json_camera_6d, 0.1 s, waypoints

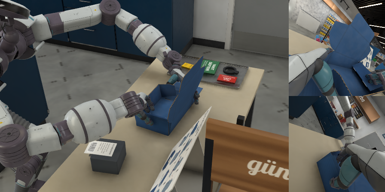R 22 83 1659, 47 57 67, -8 -73 68, 53, tips 22 17 153, 30 90 155, 6 91 155. L 144 2 1819, -43 80 -42, -86 -22 46, 119, tips 8 36 139, 37 -176 121, 6 -173 141. Base. Camera 1084, -4 -82 -57
{"right": {"position": [0.022, 0.083, 1.659], "rotation": [-0.878, 0.372, 0.300, -0.078, -0.730, 0.679], "gripper": 0.053, "thumb": [0.022, 0.017, 0.153], "index": [0.030, 0.090, 0.155], "middle": [0.006, 0.091, 0.155]}, "left": {"position": [0.144, 0.002, 1.819], "rotation": [-0.273, -0.560, -0.782, -0.859, -0.224, 0.460], "gripper": 0.119, "thumb": [0.008, 0.036, 0.139], "index": [0.037, -0.176, 0.121], "middle": [0.006, -0.173, 0.141]}, "base": [0.000, 0.000, 0.000]}

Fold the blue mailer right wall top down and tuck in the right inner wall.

{"right": {"position": [0.022, 0.083, 1.660], "rotation": [-0.878, 0.374, 0.298, -0.082, -0.731, 0.678], "gripper": 0.039, "thumb": [0.021, 0.021, 0.153], "index": [0.030, 0.089, 0.155], "middle": [0.006, 0.091, 0.155]}, "left": {"position": [0.145, 0.003, 1.818], "rotation": [-0.273, -0.562, -0.781, -0.859, -0.224, 0.461], "gripper": 0.119, "thumb": [0.015, 0.017, 0.150], "index": [0.034, -0.165, 0.132], "middle": [0.006, -0.160, 0.149]}, "base": [0.000, 0.000, 0.000]}
